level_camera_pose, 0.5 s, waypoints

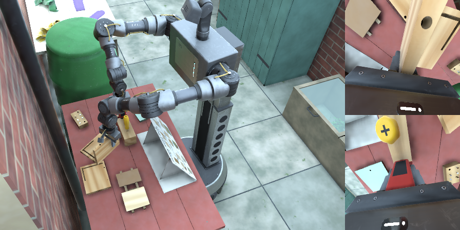R -239 1421 1261, 1 100 0, -91 1 -41, 42. L -271 1443 1046, -1 100 1, -81 -1 58, 15. Base. Camera 1576, 3 75 66, 100 -4 0
R440855565501600500409501459042 L432861512499600501419499558015 B500500500

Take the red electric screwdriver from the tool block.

R440847565500600500409500460032 L432861512501600500418500558000
